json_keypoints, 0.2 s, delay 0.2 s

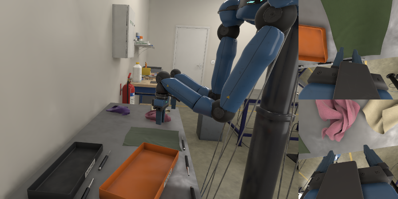R 326 -423 106, 0 0 -100, 0 -100 0, 94. L 420 -39 121, 0 0 -100, -37 -93 0, 30. Base. Camera 442 892 469, 4 -97 -24, -100 -6 5
{"right": {"points": [326.3, -423.2, 225.7, 326.2, -366.3, 105.7, 326.2, -480.3, 105.8]}, "left": {"points": [419.3, -38.7, 241.4, 410.5, -61.9, 121.4, 428.8, -15.7, 121.4]}, "base": [0.0, 0.0, 0.000]}

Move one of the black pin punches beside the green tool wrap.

{"right": {"points": [326.4, -423.4, 225.5, 326.2, -366.5, 105.5, 326.3, -480.5, 105.6]}, "left": {"points": [390.6, -36.1, 228.8, 375.1, -55.2, 108.7, 405.5, -16.0, 108.8]}, "base": [-0.1, 0.2, 0.000]}
